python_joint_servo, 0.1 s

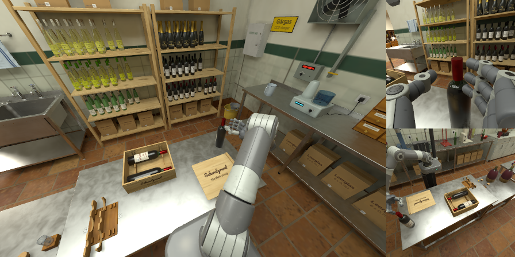R joints 53 58 -14 86 64 115 -82, 601 -442 281, 93 38 -2, 37 -92 -13, 54, tips 0 -40 176, 30 38 178, 0 38 179, -30 37 178. Torso joints 862. Base. Camera 18 121 891, 70 -31 -64, -41 -91 0
arm.servo_j([0.922, 1.012, -0.243, 1.495, 1.125, 2.003, -1.431])
arm.gripper.move(0.054)
arm.move_thumb(0.000, -0.040, 0.176)
arm.move_index(0.030, 0.038, 0.178)
arm.move_middle(0.000, 0.038, 0.179)
arm.move_ring(-0.030, 0.037, 0.178)
torso.move(0.862)
base.move(0.000, 0.000, 0.000)

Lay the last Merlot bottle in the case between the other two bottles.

arm.servo_j([0.958, 1.108, -0.213, 1.345, 1.091, 2.021, -1.513])
